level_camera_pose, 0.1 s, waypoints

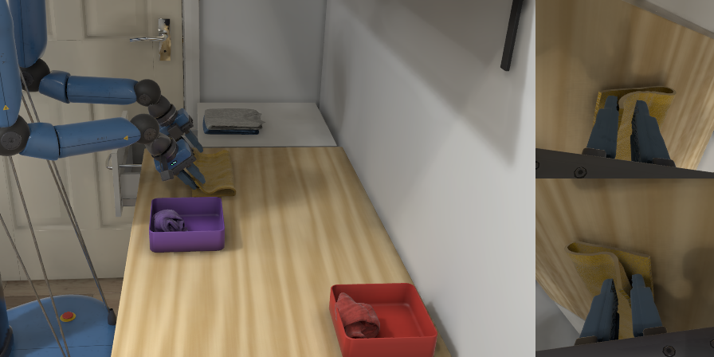R -162 772 1599, 53 77 35, -80 59 -9, 18. L -186 773 1807, 57 81 13, 81 -59 8, 19. Base. Camera 1590, 1 43 90, 100 -3 0
R459693650553577535420559491018 L454693702557581513581441508019 B500500500

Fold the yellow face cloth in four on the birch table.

R458691649553577536420559492018 L453691701557581513581442508022 B500499500
